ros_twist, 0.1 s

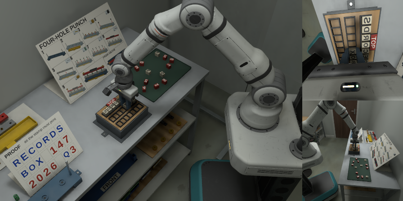R 588 -74 842, -1 1 -100, 81 -59 -1, 21. Base. Camera 440 863 1948, 3 -66 -75, -100 -5 1

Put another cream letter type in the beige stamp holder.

twist: {linear: {x: -0.006, y: -0.004, z: -0.002}, angular: {x: 0.00, y: 0.00, z: 0.00}}
gripper: {position: 0.000}
cmd_vel: {linear: {x: 0.000, y: 0.000}, angular: {z: 0.00}}
